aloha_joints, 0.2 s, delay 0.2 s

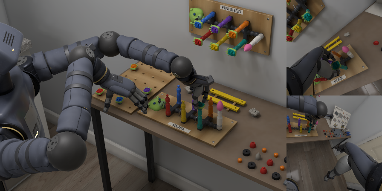R joints 125 36 -81 117 92 -97 81, 433 -88 324, 0 0 -100, 100 0 0, 96, tips 15 -12 123, 21 106 124, 4 106 125, -13 107 122, -28 104 102. L joints 100 14 -100 59 69 -90 93, 702 145 139, -3 -5 -100, -66 -75 6, 22, tips 15 -20 125, 15 -70 125, 6 -44 64, -10 -42 56, -22 -42 51. Torso joints 585. Base. Camera 485 -1261 1205, 1 81 -58, 100 -5 -7
[1.753, 0.246, -1.743, 1.022, 1.205, -1.573, 1.618, 0.23, 0.015, -0.020, 0.125, 0.015, -0.070, 0.125, 0.006, -0.044, 0.064, -0.010, -0.042, 0.056, -0.022, -0.042, 0.051, 2.175, 0.630, -1.418, 2.040, 1.599, -1.701, 1.410, 1.00, 0.015, -0.012, 0.123, 0.021, 0.106, 0.124, 0.004, 0.106, 0.125, -0.013, 0.107, 0.122, -0.028, 0.104, 0.102, 0.585, 0.000, 0.000, 0.000]

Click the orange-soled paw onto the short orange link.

[1.793, 0.361, -1.722, 1.180, 1.206, -1.586, 1.591, 0.29, 0.015, -0.016, 0.125, 0.015, -0.076, 0.125, 0.006, -0.043, 0.073, -0.010, -0.040, 0.063, -0.021, -0.038, 0.058, 2.176, 0.626, -1.418, 2.040, 1.599, -1.701, 1.413, 1.00, 0.015, -0.012, 0.123, 0.021, 0.106, 0.124, 0.004, 0.106, 0.125, -0.013, 0.107, 0.122, -0.028, 0.104, 0.102, 0.585, 0.000, 0.000, 0.000]
